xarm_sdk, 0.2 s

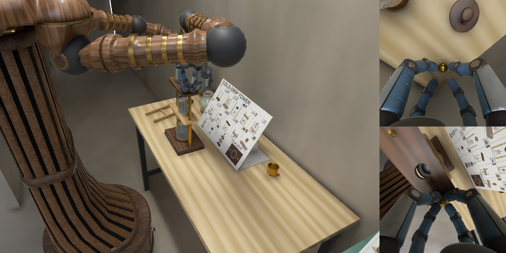R 526 -95 1077, 0 0 -100, 22 -98 0, 20, tips 0 -19 178, 20 -1 177, 0 20 177, -20 0 177. L 823 393 772, 0 0 -100, -100 -1 0, 41, tips 0 30 179, 30 0 179, 0 -30 179, -30 0 179. Base. Camera 91 -1104 1642, 32 75 -58, 92 -39 0
right.set_servo_cartesian([525.7, -95.1, 1076.6, 179.9, 0.2, 12.6])
right.set_gripper_position(87)
right.move_thumb(0.0, -19.3, 177.6)
right.move_index(19.6, -0.8, 177.4)
right.move_middle(-0.2, 20.3, 176.9)
right.move_ring(-19.9, 0.1, 177.1)
left.set_servo_cartesian([823.0, 393.3, 772.0, 180.0, 0.2, -89.7])
left.set_gripper_position(177)
left.move_thumb(0.0, 29.9, 178.7)
left.move_index(30.0, 0.0, 178.9)
left.move_middle(-0.4, -30.3, 178.8)
left.move_ring(-30.3, 0.0, 179.0)
base.move(0.0, 0.0, 0.0)

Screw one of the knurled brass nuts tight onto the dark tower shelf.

right.set_servo_cartesian([525.5, -95.2, 1076.1, 179.9, 0.3, 11.6])
right.set_gripper_position(26)
right.move_thumb(0.0, -17.3, 176.6)
right.move_index(16.7, 0.3, 176.5)
right.move_middle(-0.2, 18.3, 175.9)
right.move_ring(-18.0, 0.0, 176.1)
left.set_servo_cartesian([823.0, 393.6, 772.2, 180.0, 0.2, -89.7])
left.set_gripper_position(178)
left.move_thumb(0.0, 30.3, 179.0)
left.move_index(30.3, 0.0, 179.0)
left.move_middle(-0.4, -30.7, 179.0)
left.move_ring(-29.9, 0.0, 179.2)
